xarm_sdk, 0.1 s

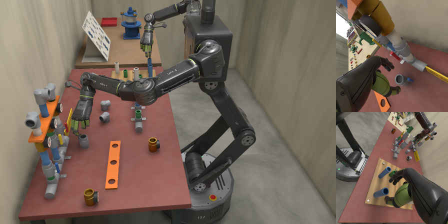R 273 -479 922, 0 1 -100, 25 97 1, 43, tips 15 18 125, 24 76 125, 6 76 125, -10 40 66, -21 39 59. L 616 252 885, -1 0 -100, -36 -93 1, 56, tips 15 -12 125, 23 -83 126, 7 -83 125, -10 -40 66, -22 -40 59. Base. Camera 352 1321 1702, -10 -82 -57, -99 10 2
right.set_servo_cartesian([272.6, -478.5, 922.4, 179.6, 0.0, 165.3])
right.set_gripper_position(382)
right.move_thumb(14.7, 17.8, 124.6)
right.move_index(23.8, 75.7, 125.4)
right.move_middle(6.1, 76.1, 125.2)
right.move_ring(-9.9, 40.3, 66.0)
right.move_little(-21.1, 39.4, 59.5)
left.set_servo_cartesian([616.0, 251.6, 884.7, 179.7, 0.5, -21.1])
left.set_gripper_position(500)
left.move_thumb(15.3, -11.5, 124.7)
left.move_index(23.3, -83.1, 125.8)
left.move_middle(6.5, -82.9, 125.2)
left.move_ring(-10.0, -40.3, 66.1)
left.move_little(-21.7, -39.5, 59.4)
base.move(0.0, 0.0, 0.0)

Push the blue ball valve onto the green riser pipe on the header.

right.set_servo_cartesian([271.9, -479.5, 916.1, 179.5, -0.1, 168.5])
right.set_gripper_position(376)
right.move_thumb(14.5, 17.9, 124.7)
right.move_index(23.7, 75.3, 124.8)
right.move_ring(-10.0, 41.0, 66.2)
right.move_little(-20.9, 39.4, 59.6)
left.set_servo_cartesian([616.8, 252.1, 872.0, 179.8, -0.1, -21.6])
left.set_gripper_position(501)
left.move_thumb(15.4, -11.2, 124.7)
left.move_index(23.3, -83.2, 125.8)
left.move_middle(6.5, -82.6, 126.0)
left.move_ring(-9.6, -40.5, 66.3)
left.move_little(-21.3, -39.5, 58.9)
base.move(0.0, 0.1, 0.0)
